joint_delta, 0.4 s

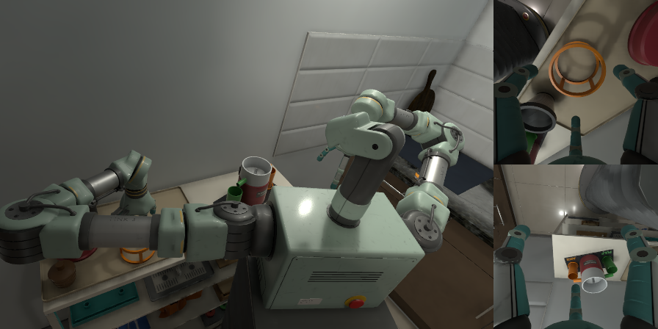R joints 111 40 -76 127 -105 127 136, 339 -160 1147, 0 0 -100, 0 100 0, 142, tips 0 -82 147, 71 41 147, -71 41 147. L joints 71 100 -80 132 -123 96 99, 260 460 933, 0 0 -100, -10 99 0, 124, tips 0 70 147, 61 -35 147, -61 -35 147. Torso joints 377. Base. Camera -342 305 1672, 78 -18 -60, -10 -98 17

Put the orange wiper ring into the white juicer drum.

L491521486499503473491501t500500500i501500500m500500499 B500500500
